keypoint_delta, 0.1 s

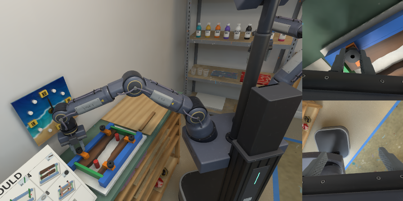R 628 455 1048, 0 100 0, 98 0 20, 110. L -394 642 567, 0 100 -1, 89 0 46, 29. Base. Camera 1591, -4 56 83, 100 7 0

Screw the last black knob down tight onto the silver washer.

R500500500500500499500500499 L500500498477499484524500522 B500500500
